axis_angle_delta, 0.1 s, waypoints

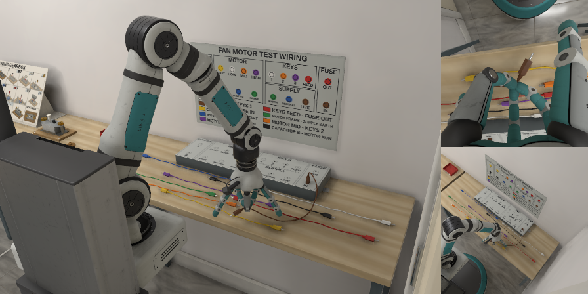R 433 -142 50, 0 0 -100, 89 46 1, 0, tips 0 -6 135, 98 -32 141, 5 5 135, -5 5 136, -97 -31 142. Base. Camera -489 -626 814, 75 47 -46, 51 -86 -5

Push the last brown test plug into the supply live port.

position: 0.1 -0.2 1.0; rotation: 0.27 0.89 -0.37 0.1; gripper: 0.9; thumb: 0.0 1.9 -2.0; index: -0.6 0.2 0.2; middle: -1.3 -1.5 -1.7; ring: 1.3 -1.6 -1.8; little: 0.5 0.2 0.3
base: 0.0 0.0 0.0
